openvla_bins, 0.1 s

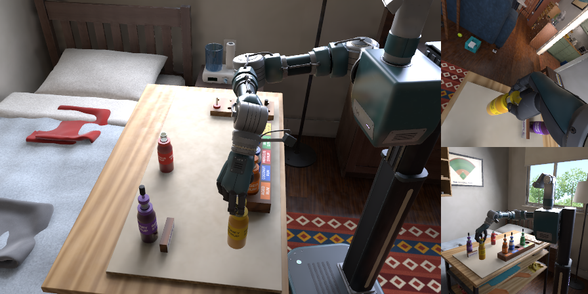R 49 147 948, -1 78 63, -33 59 -74, 14, tips 15 32 123, 24 61 126, 6 61 125, -10 41 57, -21 41 52. Base. Camera 934, 2 -78 -63

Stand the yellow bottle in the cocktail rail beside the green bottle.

129 114 118 129 128 128 1 128 128 128 128 128 128 128 128 128 128 128 128 128 128 128 128 128 128
